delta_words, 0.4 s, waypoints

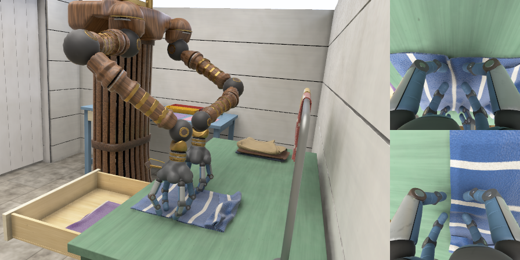R -47 518 991, -5 99 -16, 90 12 42, 63, tips 0 -42 179, 41 -1 178, -1 41 179, -42 0 179. L 27 518 1202, -6 98 -16, 90 12 42, 56, tips 0 39 178, 37 0 177, 0 -37 177, -37 0 177. Base. Camera 1343, 2 22 98, 100 -7 0

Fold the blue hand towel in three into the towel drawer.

R right 1 down 2 away 1 tipaway 0 close 8t500502500i497501499m500497499r504500499 L down 1 away 1 tipaway 0 close 4t500498500i498500500m500502500r502500500 B500500500
